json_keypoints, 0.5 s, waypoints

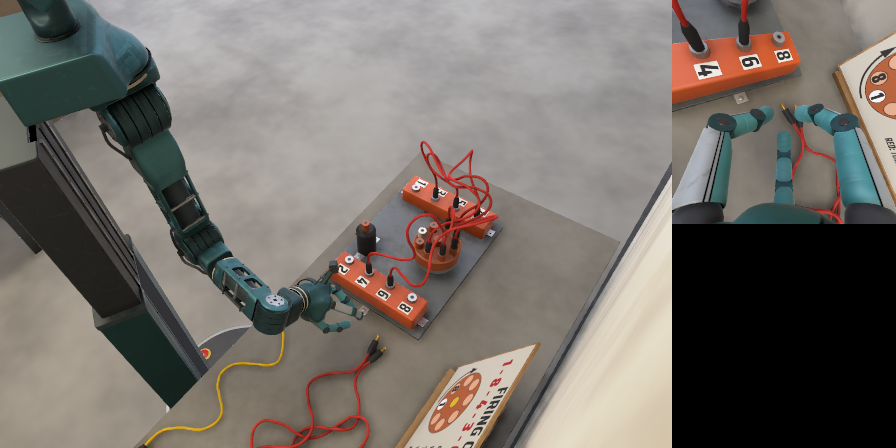R 351 -269 117, 65 -21 -73, -33 -94 -2, 30, tips 0 -23 153, 21 12 153, -21 12 153. Base. Camera 149 -841 1180, 20 61 -77, 91 -40 -8
{"arm": {"points": [272.6, -244.1, 204.2, 359.1, -245.7, 117.3, 342.5, -293.0, 116.2], "thumb": [0.0, -22.7, 152.9], "index": [20.5, 11.8, 152.6], "middle": [-20.6, 11.9, 152.6]}, "base": [0.0, 0.0, 0.000]}

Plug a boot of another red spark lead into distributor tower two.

{"arm": {"points": [265.8, -286.5, 203.2, 354.3, -280.0, 118.6, 321.4, -310.8, 96.7], "index": [20.2, 12.2, 152.6], "middle": [-20.3, 12.3, 152.6]}}
